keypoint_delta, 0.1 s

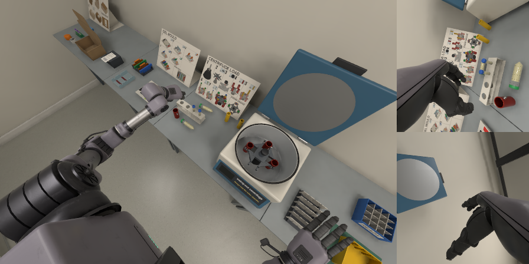R 393 537 -80, 91 24 35, 1 -83 56, 96, tips 15 -12 123, 26 105 124, 5 106 125, -16 106 122, -40 102 103. L -136 669 541, -16 87 46, -94 0 -34, 52, tips 15 -13 124, 24 -80 125, 5 -80 125, -11 -40 66, -27 -37 60. Base. Camera 930, 0 90 43, 100 0 0

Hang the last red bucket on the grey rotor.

R501500499500499501499499501i500500500r500500500 L501500499496501499504501502t500500500i500500500m500500500r500500500l500500500 B501504510
